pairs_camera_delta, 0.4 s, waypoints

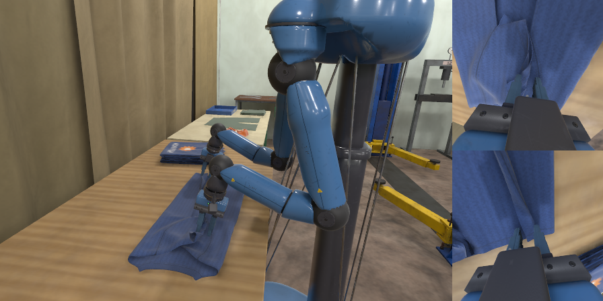R -96 113 1388, -27 91 32, -95 -31 9, 26. L -69 254 918, -24 92 32, 95 29 -10, 27. Base. Camera 535, 2 -96 -29

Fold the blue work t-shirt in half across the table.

R: position x=+2 y=+0 z=+0 rotation rx=-1.4 ry=+2.2 rz=-7.3 | L: position x=+2 y=+0 z=+0 rotation rx=-1.6 ry=+2.4 rz=-8.1 | base forward=+0 left=+0 turn_left=+0.0
